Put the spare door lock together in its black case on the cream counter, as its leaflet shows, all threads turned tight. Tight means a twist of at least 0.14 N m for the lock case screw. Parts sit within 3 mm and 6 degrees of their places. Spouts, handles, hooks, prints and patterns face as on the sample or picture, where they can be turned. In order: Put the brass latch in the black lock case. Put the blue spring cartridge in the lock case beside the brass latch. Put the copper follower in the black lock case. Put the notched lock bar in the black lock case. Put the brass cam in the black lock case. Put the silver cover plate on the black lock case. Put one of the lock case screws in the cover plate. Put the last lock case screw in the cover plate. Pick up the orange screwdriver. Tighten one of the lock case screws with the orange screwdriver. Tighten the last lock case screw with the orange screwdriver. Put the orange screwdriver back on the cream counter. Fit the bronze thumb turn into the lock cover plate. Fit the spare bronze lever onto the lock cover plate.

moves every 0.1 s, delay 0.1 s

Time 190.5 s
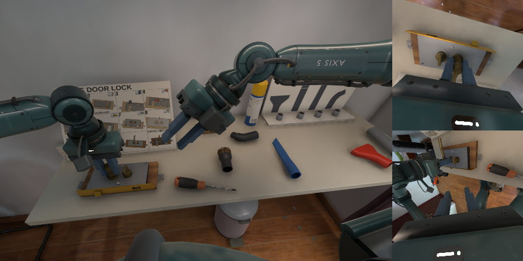C541 R486564315431571483569571517032e597523312 L440598319501600500401501489020e382536272 E486541

L500501498
L500500498
hold
hold
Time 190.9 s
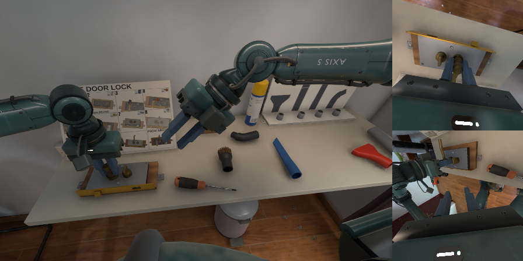C541 R486564315431571482569571516032e597523311 L441597318501600499401501489020e383536271 E486541

hold
L500500499500500500515
hold
hold
hold
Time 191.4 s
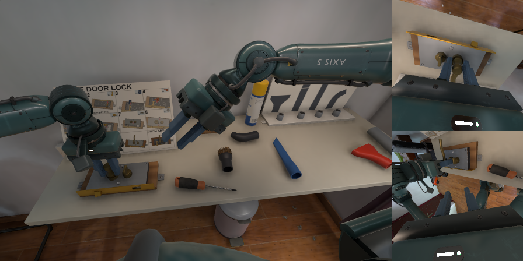C541 R486564315431571483569571516032e597523311 L441597318501600499401501489031e382536271 E486541

hold
hold
L500490500
L500479500
